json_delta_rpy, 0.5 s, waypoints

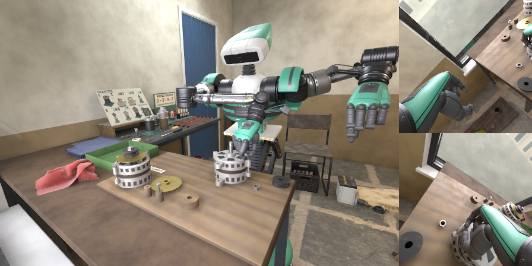R 409 136 101, -2 1 -100, 96 -27 -2, 2, tips 17 34 106, 18 58 108, 7 45 63, -11 43 56, -22 42 51. L 399 416 221, 0 1 -100, -98 21 0, 19, tips 15 -23 124, 15 -71 125, 6 -44 74, -10 -40 66, -21 -39 60. Base. Camera 1018 360 371, -79 -56 -25, -57 82 -5

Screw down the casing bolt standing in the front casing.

{"right": {"position": {"x": 0.3, "y": 0.6, "z": -0.4}, "rotation": {"roll": -0.2, "pitch": 0.1, "yaw": 0.1}, "grip": 0.08, "thumb": {"thumb_x": 0.0, "thumb_y": -3.7, "thumb_z": -0.1}, "index": {"index_x": -1.0, "index_y": 5.7, "index_z": -0.1}, "middle": {"middle_x": 0.0, "middle_y": -2.0, "middle_z": 7.0}, "ring": {"ring_x": 0.0, "ring_y": -2.0, "ring_z": 6.0}, "little": {"little_x": 1.0, "little_y": -3.0, "little_z": 3.0}}, "left": {"position": {"x": 0.3, "y": 0.0, "z": -0.2}, "thumb": {"thumb_x": -0.2, "thumb_y": 0.4, "thumb_z": 0.3}, "index": {"index_x": -0.2, "index_y": -0.1, "index_z": -0.1}, "middle": {"middle_x": -0.1, "middle_y": 0.0, "middle_z": -0.1}, "ring": {"ring_x": -0.1, "ring_y": -0.4, "ring_z": -0.6}, "little": {"little_x": 0.3, "little_y": 0.1, "little_z": 0.0}}}
